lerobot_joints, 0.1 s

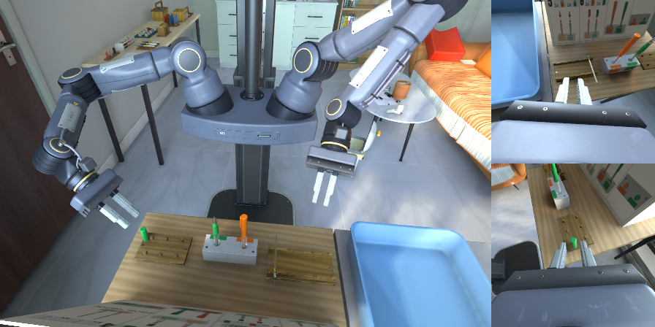R joints 67 81 77 84 128 -60 -72, 533 -248 857, 20 74 -64, 96 -27 0, 27. L joints 41 37 30 134 2 -33 129, 470 211 907, 74 -21 -64, -27 -96 0, 15. Torso joints 543. Base. Camera 968 84 1401, -78 -8 -62, -11 99 0
{"right_j1.pos": 66.9, "right_j2.pos": 81.2, "right_j3.pos": 76.6, "right_j4.pos": 83.8, "right_j5.pos": 128.1, "right_j6.pos": -60.5, "right_j7.pos": -72.2, "right_grip.pos": 25, "left_j1.pos": 41.2, "left_j2.pos": 37.1, "left_j3.pos": 29.5, "left_j4.pos": 134.4, "left_j5.pos": 1.9, "left_j6.pos": -33.4, "left_j7.pos": 129.1, "left_grip.pos": 14, "t1.pos": 543.1, "forward.pos": 0.0, "left.pos": 0.0, "turn_left.pos": 0.0}

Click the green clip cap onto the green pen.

{"right_j1.pos": 66.4, "right_j2.pos": 81.8, "right_j3.pos": 76.2, "right_j4.pos": 83.6, "right_j5.pos": 127.7, "right_j6.pos": -59.9, "right_j7.pos": -72.2, "right_grip.pos": 25, "left_j1.pos": 41.2, "left_j2.pos": 37.1, "left_j3.pos": 29.5, "left_j4.pos": 134.4, "left_j5.pos": 1.9, "left_j6.pos": -33.4, "left_j7.pos": 129.1, "left_grip.pos": 14, "t1.pos": 543.1, "forward.pos": 0.0, "left.pos": 0.0, "turn_left.pos": 0.0}
